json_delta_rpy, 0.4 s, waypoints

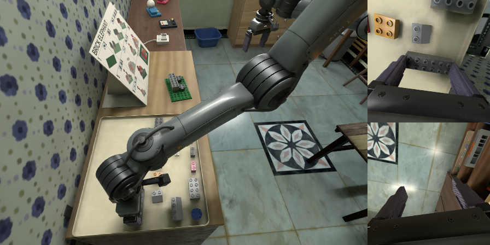R 463 7 127, 0 0 -100, 0 100 0, 94. L 45 750 35, 0 0 -100, -92 38 0, 89. Base. Camera -139 708 609, 54 -29 -79, -45 -89 3

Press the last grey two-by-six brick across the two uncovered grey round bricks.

{"right": {"position": {"x": -0.2, "y": -0.4, "z": 0.0}}, "left": {"position": {"x": 17.0, "y": -14.9, "z": 32.6}, "rotation": {"roll": 0.2, "pitch": 0.0, "yaw": 0.3}, "grip": 0.84}, "base": {"forward": 0.1, "left": -0.2, "turn_left": 0.0}}
